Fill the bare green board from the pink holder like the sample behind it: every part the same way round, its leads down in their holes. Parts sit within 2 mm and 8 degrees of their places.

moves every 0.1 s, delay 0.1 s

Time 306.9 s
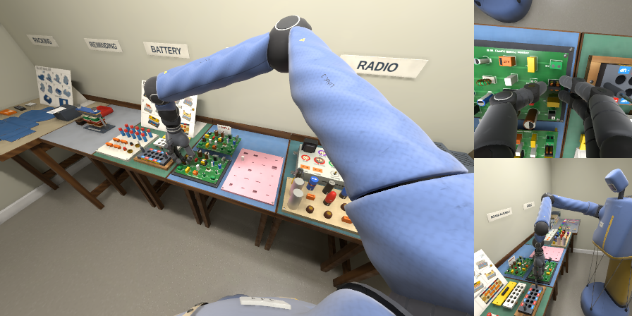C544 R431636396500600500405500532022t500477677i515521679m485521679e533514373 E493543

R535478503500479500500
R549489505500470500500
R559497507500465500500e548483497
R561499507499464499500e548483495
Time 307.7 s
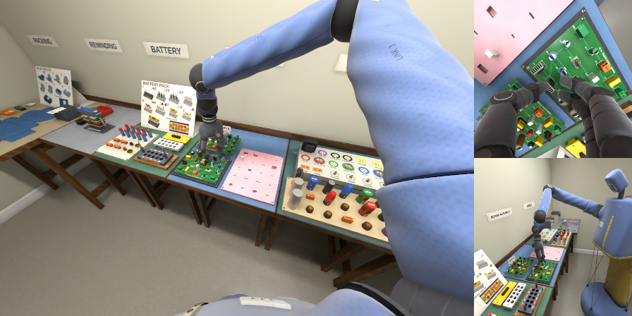C544 R476630401499600500417500444022t500477677i515521679m485521679e573497367 E493543

R555503506499466499500e539492489
R549504505499470500500e539504493
R537504504500476500500e536513497
R527504502500484499500e524511499
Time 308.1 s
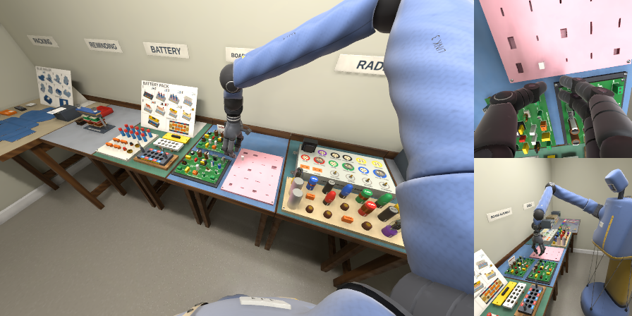C544 R499632404499600499453499412022t500477677i515521679m485521679e590497364 E493543

R515503500500491499500
R505501499500495499500
R501500499
hold
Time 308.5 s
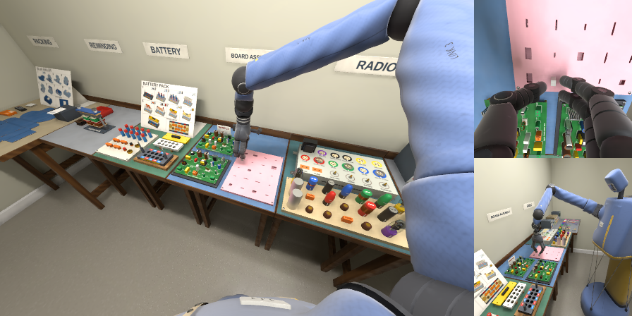C544 R505633404500600499466499406022t500477677i515521679m485521679e593498363 E493543

hold
R499499499
R499499499
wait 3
R499503499501499500500t500503499i500497499m500498499
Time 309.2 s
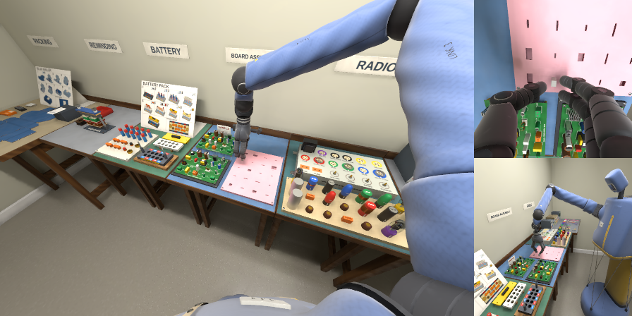C544 R505634404500600499465499406022t500477677i515521679m485521679e593498363 E493543

R499507499t500504499i500496499m500497499
R499510499500499500500t500502499i500498499m500498499
R499510499t500502499i500498499m500498499
R499507499t500502500i500498500m500498500
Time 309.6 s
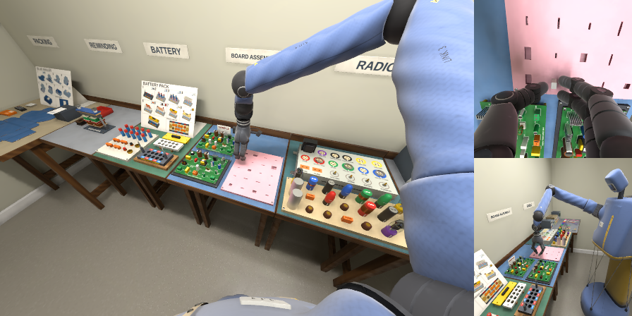C544 R505638404500600500467500406016t500480676i515518677m485519677e593501364 E493543

R499503498t500501500i500499500m500499500
R499500498t500501500i500499500
Rt500500501i500500501m500499501
Rt500501500i500499500m500499500
